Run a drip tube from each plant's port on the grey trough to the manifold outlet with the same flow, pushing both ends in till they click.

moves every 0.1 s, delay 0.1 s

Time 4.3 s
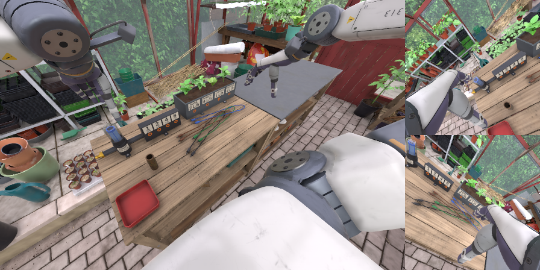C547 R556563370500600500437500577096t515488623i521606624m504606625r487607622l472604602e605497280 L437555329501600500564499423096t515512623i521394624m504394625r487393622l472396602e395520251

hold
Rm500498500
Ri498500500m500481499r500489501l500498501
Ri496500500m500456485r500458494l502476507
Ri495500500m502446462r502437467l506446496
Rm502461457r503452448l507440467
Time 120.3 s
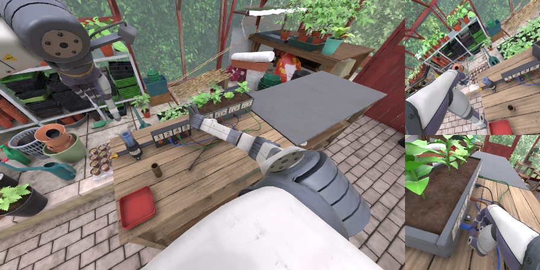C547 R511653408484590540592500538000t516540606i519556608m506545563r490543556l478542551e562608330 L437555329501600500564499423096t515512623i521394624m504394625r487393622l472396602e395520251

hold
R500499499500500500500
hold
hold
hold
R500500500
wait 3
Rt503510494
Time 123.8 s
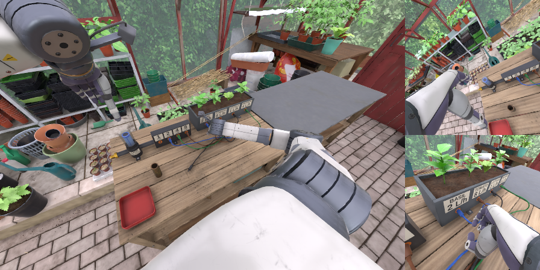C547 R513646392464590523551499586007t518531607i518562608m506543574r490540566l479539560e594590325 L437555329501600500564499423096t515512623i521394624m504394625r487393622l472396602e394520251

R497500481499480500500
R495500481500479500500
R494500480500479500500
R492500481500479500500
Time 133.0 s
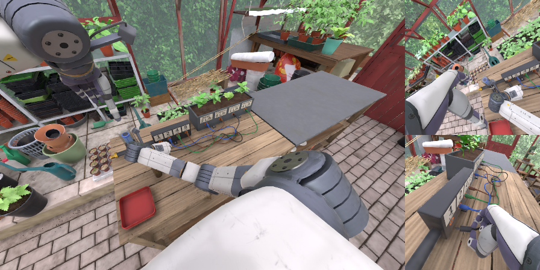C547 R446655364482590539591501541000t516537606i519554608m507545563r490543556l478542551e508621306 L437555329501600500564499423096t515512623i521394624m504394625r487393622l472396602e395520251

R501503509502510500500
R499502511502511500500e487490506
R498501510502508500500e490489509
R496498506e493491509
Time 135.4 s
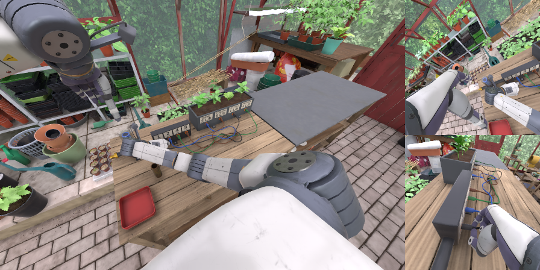C547 R443655370488589544596500528000t515541604i519555609m507545563r490543556l478542551e501613313 L437555329501600500564499423096t515512623i521394624m504394625r487393622l472396602e394520251

R500499499
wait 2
Rt503506497i502490493m500500501l500500501
Rt502499500i501498496m500498504r500500503
Rt501492503i498507498m500498510r500496506l501498504
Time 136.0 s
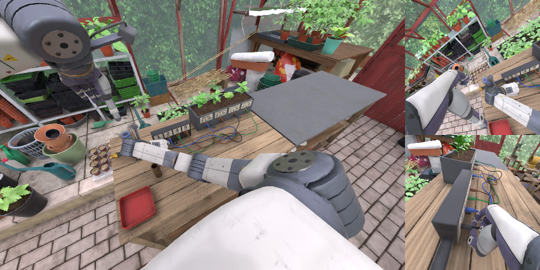C547 R443655370488589543596500528000t517540604i521555609m507545564r490543557l478542552e501613313 L437555329501600500564499423096t515512623i521394624m504394625r487393622l472396602e394520251

Rt501489503i497509499m500500508r501496507l501498507
Rt501489502i498509500m500501508r500499506l501498506
Rt500495500i499505500m499501506
Ri500501500r500500502l500500502
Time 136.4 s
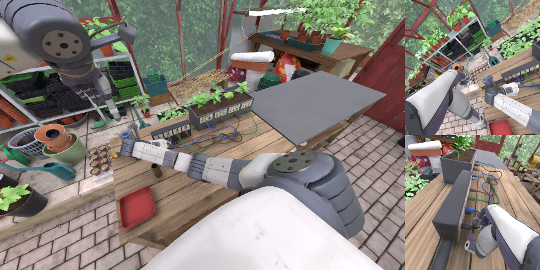C547 R443654370488589543596500528011t518529607i518565608m507544574r490540564l479539558e501613313 L437555329501600500564499423096t515512623i521394624m504394625r487393622l472396602e395520251

Ri500499500r500500501
Rr500500501
Rm500500501
hold
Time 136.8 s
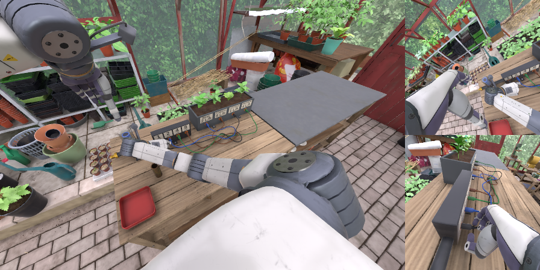C547 R443654370488589543596500528011t518529606i518565608m506544576r490540566l478539560e501613313 L437555329501600500564499423096t515512623i521394624m504394625r487393622l472396602e395520251

hold
R503487497500495500500t499492500i499508500m501500500
R508474494500490500500
R519468490500485500500m500500499e534519500
R531471489500484500500m500500498e540528487
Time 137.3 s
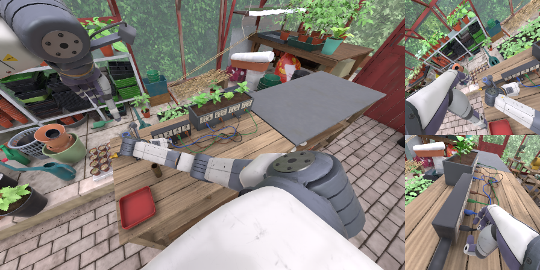C547 R445648369484589542593500536021t517522606i517572608m507543576r490540566l478539560e508616314 L437555329501600500564499423096t515512623i521394624m504394625r487393622l472396602e395520251

R543473488500482500500e548531481
R549473488500482500500m500500499e554526485
R550473488500481500500e557518491
R549474488500481500500e554516486
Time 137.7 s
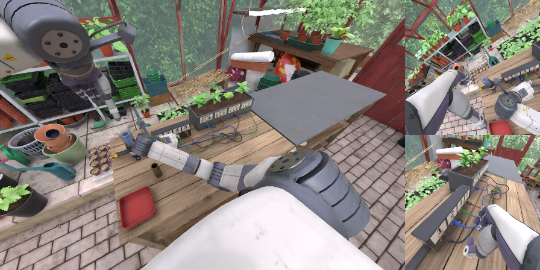C547 R458639364475589538584500555023t517521606i517573608m507544574r490540566l478539560e522625310 L437555329501600500564499423096t515512623i521394624m504394625r487393622l472396602e395520251

R549474488501481500500e547515477
R549474487501481499500e541515468
R546475488501482499500e534513467
R543477489500484500500e534506477
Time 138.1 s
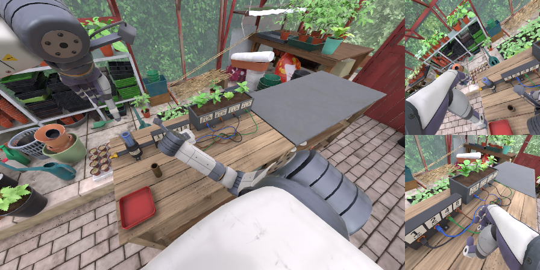C547 R479627358465589529564500577023t517521606i517573608m506544574r490540566l478539560e545632298 L437555329501600500564499423096t515512623i521394624m504394625r487393622l472396602e394520251

R537481491500486500500
R529484493500489500500
R517491496500493500500
hold
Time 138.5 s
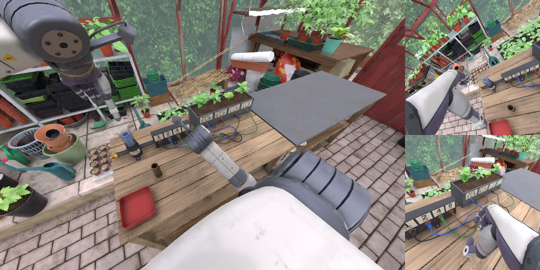C547 R491620355461589523550500586023t517521606i517573608m506544574r490540566l478539560e555632295 L437555329501600500564499423096t515512623i521394624m504394625r487393622l472396602e394520251

hold
hold
hold
hold
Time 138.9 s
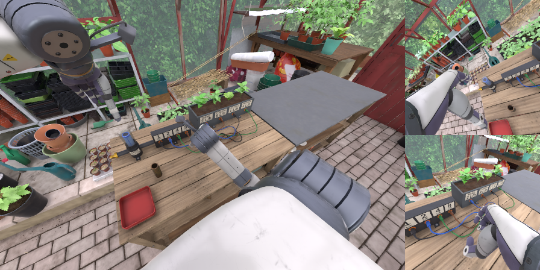C547 R493619354460589522548500588023t517521606i517573608m506544574r490540566l478539560e557632295 L437555329501600500564499423096t515512623i521394624m504394625r487393622l472396602e395520251

hold
hold
hold
hold
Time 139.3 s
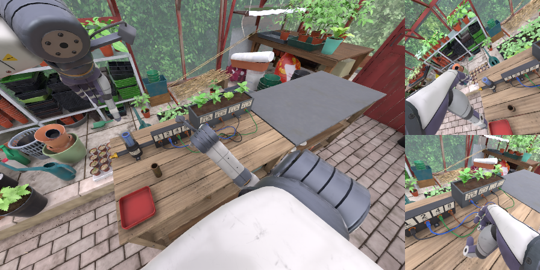C547 R493619354460589522548500587023t517521606i517573608m506544574r490540566l478539560e557632295 L437555329501600500564499423096t515512623i521394624m504394625r487393622l472396602e394520251

hold
hold
hold
hold
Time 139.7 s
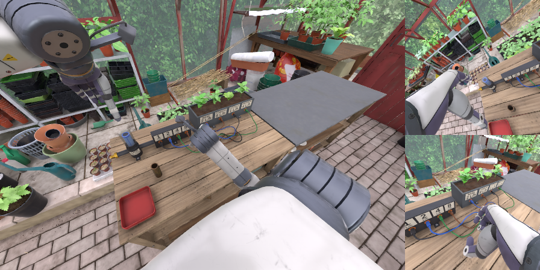C547 R493619354460589522548500587023t517521606i517573608m506544574r490540566l478539560e557632295 L437555329501600500564499423096t515512623i521394624m504394625r487393622l472396602e394520251

hold
hold
hold
hold
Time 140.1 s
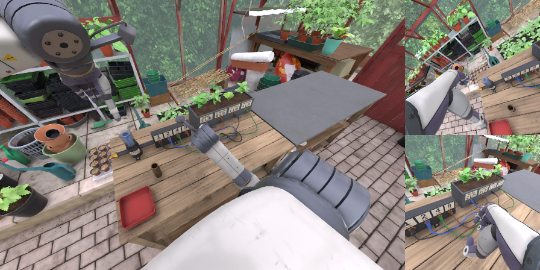C547 R493619354460589522548500587023t517521606i517573608m506544574r490540566l478539560e557632295 L437555329501600500564499423096t515512623i521394624m504394625r487393622l472396602e394520251

done
